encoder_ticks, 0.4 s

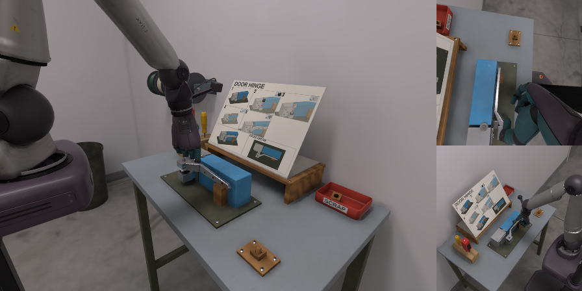R joints 30 18 27 125 -16 31 131, 443 -10 166, 44 51 -74, -32 -68 -66, 19, tips 16 23 107, 17 71 108, 6 44 74, -10 40 66, -22 39 60. Torso joints 775. Base. Camera 116 -547 416, 57 74 -35, 79 -61 -1
2386,2255,2357,3470,1870,2395,3534,19,16,23,107,17,71,108,6,44,74,-10,40,66,-22,39,60,775,0,0,2048

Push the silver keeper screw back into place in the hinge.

2210,2316,2311,3357,1696,2581,3626,19,16,23,107,16,71,108,6,44,74,-10,41,66,-21,39,59,775,0,0,2048
